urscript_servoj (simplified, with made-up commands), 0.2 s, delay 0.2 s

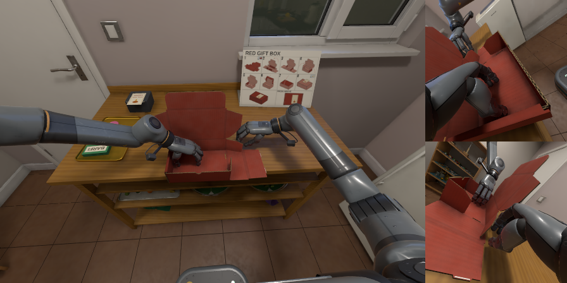R joints 27 42 -15 87 103 -72 -65, 588 -175 894, 8 43 -90, 18 88 44, 17, tips 17 30 124, 25 63 125, 6 63 125, -14 63 121. L joints 92 58 -122 95 -19 27 93, 515 67 869, 0 -1 -100, -10 99 -1, 62, tips 16 -7 123, 27 -86 125, 6 -85 124, -16 -86 121. Torso joints 652. Base. Head -4 47. Camera 125 -7 1406, 68 -5 -73, -7 -100 0
right: servoj([0.4640, 0.7413, -0.2604, 1.5148, 1.8048, -1.2526, -1.1274])
right: rq_move(211)
right: set_thumb([0.017, 0.030, 0.124])
right: set_index([0.025, 0.063, 0.125])
right: set_middle([0.006, 0.063, 0.125])
right: set_ring([-0.014, 0.063, 0.121])
left: servoj([1.6024, 1.0063, -2.1344, 1.6539, -0.3377, 0.4640, 1.6199])
left: rq_move(91)
left: set_thumb([0.016, -0.007, 0.123])
left: set_index([0.027, -0.086, 0.125])
left: set_middle([0.006, -0.085, 0.124])
left: set_ring([-0.016, -0.086, 0.121])
set_torso([0.652])
set_base([0.000, 0.000, 0.0000])
set_head([-0.0713, 0.8211])

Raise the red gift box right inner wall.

right: servoj([0.4782, 0.7343, -0.2654, 1.4922, 1.8038, -1.2578, -1.1333])
right: set_index([0.025, 0.062, 0.125])
right: set_ring([-0.014, 0.064, 0.121])
left: servoj([1.5598, 0.9985, -2.1209, 1.6339, -0.3298, 0.4618, 1.5888])
left: rq_move(87)
left: set_thumb([0.017, -0.007, 0.124])
left: set_middle([0.006, -0.088, 0.125])
set_torso([0.650])
set_base([0.000, 0.000, 0.0002])
